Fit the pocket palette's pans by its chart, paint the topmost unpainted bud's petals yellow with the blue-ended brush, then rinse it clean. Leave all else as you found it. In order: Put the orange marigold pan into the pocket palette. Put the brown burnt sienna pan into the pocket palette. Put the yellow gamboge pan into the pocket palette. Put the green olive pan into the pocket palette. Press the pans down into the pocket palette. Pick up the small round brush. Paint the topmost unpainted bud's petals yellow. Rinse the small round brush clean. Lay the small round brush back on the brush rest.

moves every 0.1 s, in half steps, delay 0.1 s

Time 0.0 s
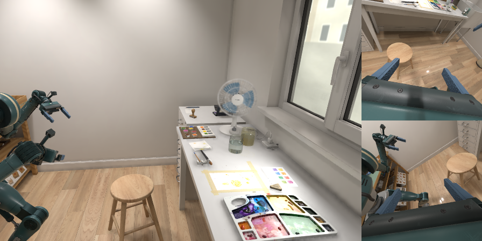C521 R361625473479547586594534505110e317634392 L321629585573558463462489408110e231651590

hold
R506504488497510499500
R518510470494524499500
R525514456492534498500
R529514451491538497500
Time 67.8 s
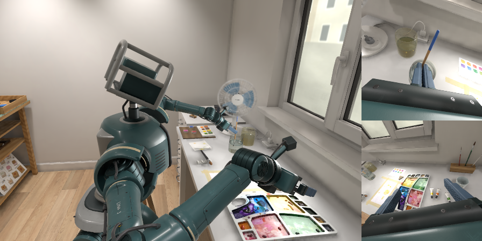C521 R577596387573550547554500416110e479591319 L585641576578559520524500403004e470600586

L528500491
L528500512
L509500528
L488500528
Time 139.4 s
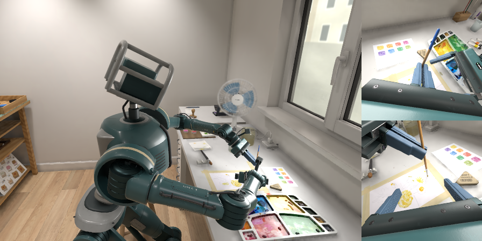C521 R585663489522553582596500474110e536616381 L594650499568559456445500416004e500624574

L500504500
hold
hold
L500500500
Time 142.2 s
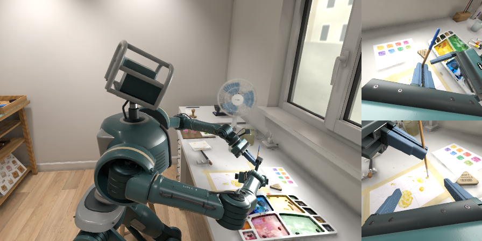C521 R585663489522553582596500474110e536616381 L594650500568559456445500416004e500625573

L496500498
L495500493
L497500492
L501500494
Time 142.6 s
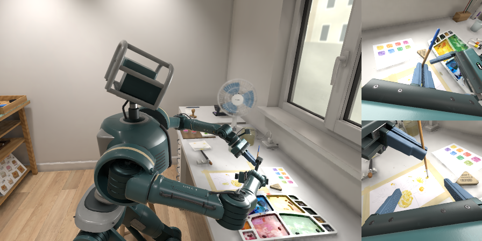C521 R585663489522553582596500474110e536616381 L594650499568559456445500416004e500625573

L504500499
L507500503
L505500504
L501500502
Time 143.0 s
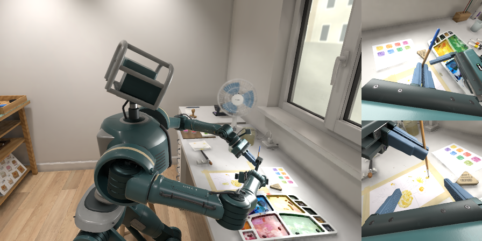C521 R585663489522553582596500474110e536616381 L595650499568559456445500416004e501625573

L496500498
L493502493
L495502493
L501500494
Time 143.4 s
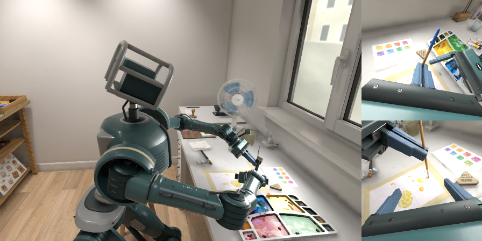C521 R585663489522553582596500474110e536616381 L594650498568559456445500416004e501625573

L506500498
L508500502
L508500502
L506498501
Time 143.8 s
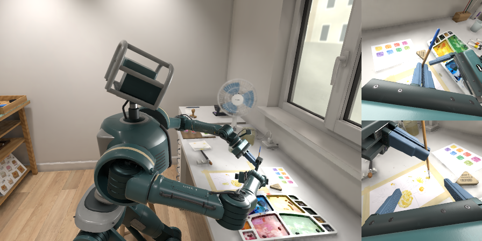C521 R585663489522553582596500474110e536616381 L595650498568559456445500416004e502626572

L503492501
L500482500
L500474500
L500478500
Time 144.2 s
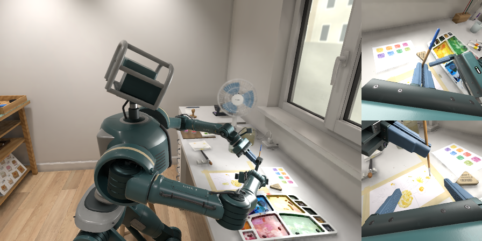C521 R585663489522553582596500474110e536616381 L595647498568559456445500416004e502625572

L500486500
hold
hold
hold
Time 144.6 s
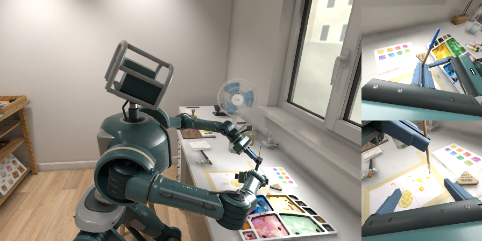C521 R585663489522553582596500474110e536616381 L595645498568559456445500416004e503624572

R494460477 L507474539500492500500e489476515
R488422455 L515446577500482500500
R489404435499506498500e491410431 L517428598500476500500
R491414426499512498500e481402430 L517432595500476500500
